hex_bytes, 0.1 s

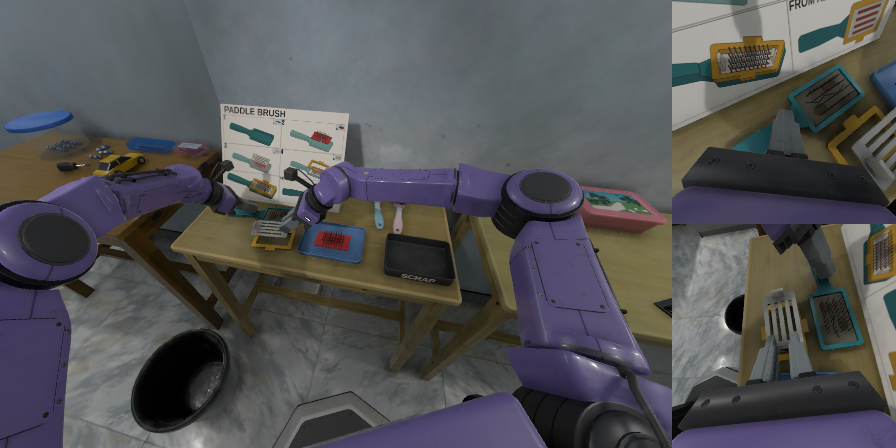R -136 439 428, -69 72 8, 11 -1 99, 19. L -269 477 539, 49 75 44, 65 1 -76, 0. Base. Head -12 46. Camera 510, 0 72 70, 100 0 0

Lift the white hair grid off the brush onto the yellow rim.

7FB801807800800800FFF800800800800800800FFF800800800800800
